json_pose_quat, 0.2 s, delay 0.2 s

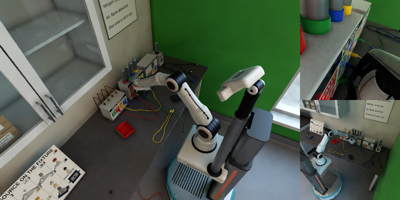R 762 -227 871, 34 9 -94, 0 -100 -9, 0, tips 20 54 153, 26 81 157, 9 64 89, -14 60 80, -31 60 72. Base. Camera -6 684 2049, 39 -55 -73, -86 -51 -7
{"arm": {"position": [0.762, -0.227, 0.871], "rotation": [0.046, -0.984, 0.007, -0.173], "gripper": 0.000, "thumb": [0.020, 0.054, 0.153], "index": [0.026, 0.081, 0.157], "middle": [0.009, 0.064, 0.089], "ring": [-0.014, 0.060, 0.080], "little": [-0.031, 0.060, 0.072]}, "base": [0.000, 0.000, 0.000]}

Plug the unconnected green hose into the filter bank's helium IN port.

{"arm": {"position": [0.734, -0.227, 0.911], "rotation": [0.055, -0.986, -0.023, -0.157], "gripper": 0.006, "thumb": [0.022, 0.046, 0.154], "index": [0.025, 0.088, 0.157], "middle": [0.009, 0.063, 0.097], "ring": [-0.014, 0.059, 0.085], "little": [-0.030, 0.057, 0.076]}, "base": [0.000, 0.000, -0.001]}
